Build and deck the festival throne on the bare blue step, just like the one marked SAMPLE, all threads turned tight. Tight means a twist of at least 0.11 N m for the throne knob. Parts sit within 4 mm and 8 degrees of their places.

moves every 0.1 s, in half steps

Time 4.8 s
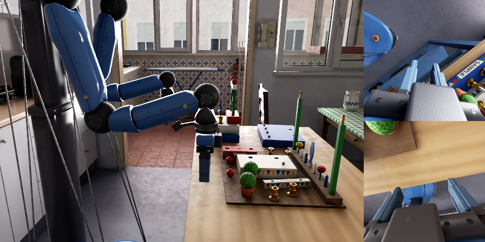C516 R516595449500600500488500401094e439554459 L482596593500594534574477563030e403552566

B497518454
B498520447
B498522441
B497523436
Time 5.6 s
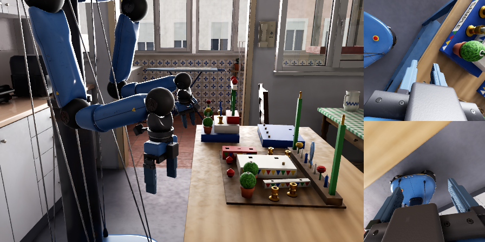C516 R486595433500600500453500412094e417554470 L507596579512594532592477532030e424552583

B497530420
B496530419
B496530420
B497530421
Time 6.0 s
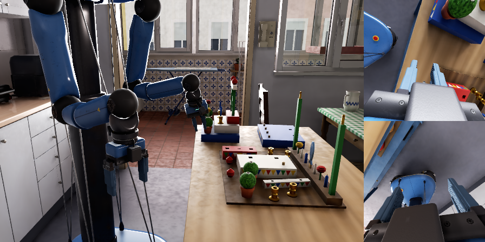C516 R463595429500600500432500426094e406554482 L519596565520594528597477508030e440552590

B497529422
B497528424
B497526428
B497525432
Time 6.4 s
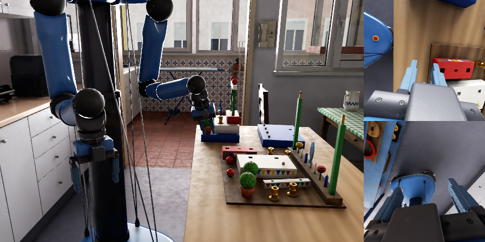C516 R439595430500600500415500447094e398554495 L529596547526594522596477483030e457552591

B497524437
B497522442
B497519447
B498517454
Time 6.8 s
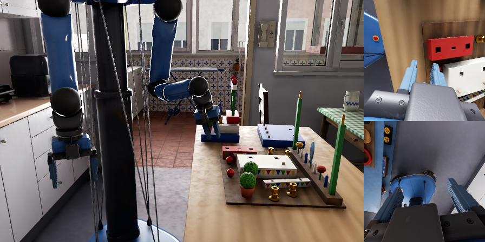C516 R423595435500600500407500462094e394554506 L532596534530594517591477466030e470552590

B498514461
B498511469
B498509476
B499506484
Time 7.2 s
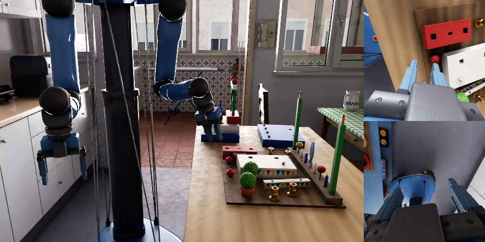C516 R416595438500600500404500471094e393554513 L533596527531594514588477458030e477552589

B500503492
hold
hold
hold
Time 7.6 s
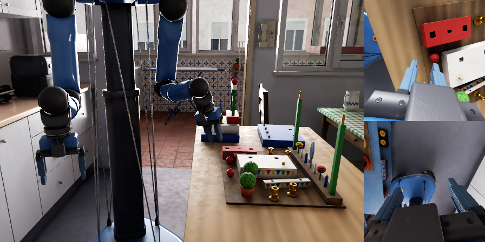C516 R415595438500600500404500471094e393554513 L533596527531594514588477457030e478552588

hold
hold
L524498488502492500500
L551496474502482500500
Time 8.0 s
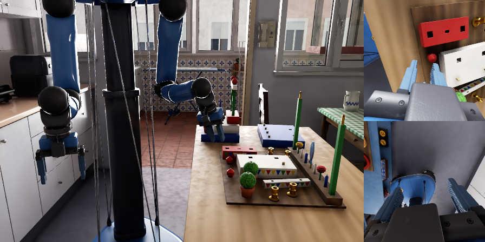C516 R415595439500600500404500471094e393554513 L537596525531594516589477461030e479553586

L573496461502472500500
L587496451504468499500
L592494448504466501500
L591494450502466502500
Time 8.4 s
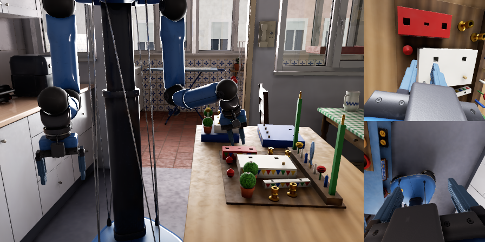C516 R415595438500600500404500472094e393554513 L556595514525594525596479484030e491556564

L591494452500466502500
L591494452501466504500
L589496452503466509500
L585498451504468511500
